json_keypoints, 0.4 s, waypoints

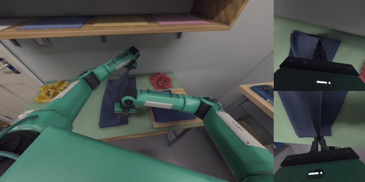R 359 181 897, -12 26 -96, 40 -87 -29, 9. L 774 285 922, 6 35 -94, 43 -85 -29, 3. Base. Head 15 48. Camera 132 23 1430, 64 17 -75, 26 -97 0
{"right": {"points": [372.6, 148.7, 1011.7, 353.0, 193.1, 901.0, 364.5, 167.9, 892.7]}, "left": {"points": [766.6, 243.7, 1034.5, 779.0, 275.6, 918.9, 769.1, 295.3, 925.6]}, "base": [0.0, 0.0, 0.000], "head": [0.262, 0.837]}

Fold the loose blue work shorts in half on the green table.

{"right": {"points": [386.7, 123.5, 977.8, 360.9, 180.7, 874.7, 370.7, 159.2, 863.6]}, "left": {"points": [788.5, 199.1, 987.8, 796.6, 242.7, 875.5, 786.1, 263.2, 885.6]}, "head": [0.259, 0.837]}
